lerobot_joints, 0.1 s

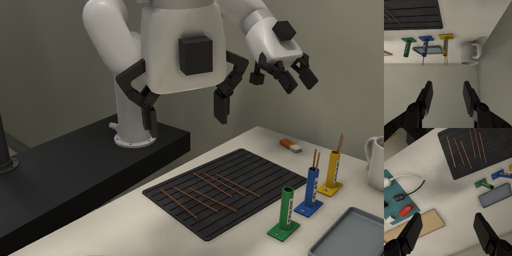R joints 11 16 24 86 -3 78 -111, 530 -25 243, -2 7 -100, 56 83 5, 89. L joints -36 -24 25 148 90 32 82, 525 366 199, 76 -27 -59, 30 95 -5, 56. Camera 825 -405 445, -55 73 -41, 80 60 0
{"right_j1.pos": 11.1, "right_j2.pos": 16.3, "right_j3.pos": 24.3, "right_j4.pos": 85.8, "right_j5.pos": -2.7, "right_j6.pos": 77.7, "right_j7.pos": -111.1, "right_grip.pos": 100, "left_j1.pos": -35.7, "left_j2.pos": -24.2, "left_j3.pos": 25.2, "left_j4.pos": 148.3, "left_j5.pos": 89.8, "left_j6.pos": 31.9, "left_j7.pos": 82.3, "left_grip.pos": 63}

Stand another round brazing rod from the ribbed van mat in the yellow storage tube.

{"right_j1.pos": 11.1, "right_j2.pos": 16.3, "right_j3.pos": 24.3, "right_j4.pos": 85.8, "right_j5.pos": -2.8, "right_j6.pos": 77.6, "right_j7.pos": -111.1, "right_grip.pos": 100, "left_j1.pos": -35.7, "left_j2.pos": -26.4, "left_j3.pos": 24.5, "left_j4.pos": 149.3, "left_j5.pos": 88.3, "left_j6.pos": 32.4, "left_j7.pos": 84.5, "left_grip.pos": 100}
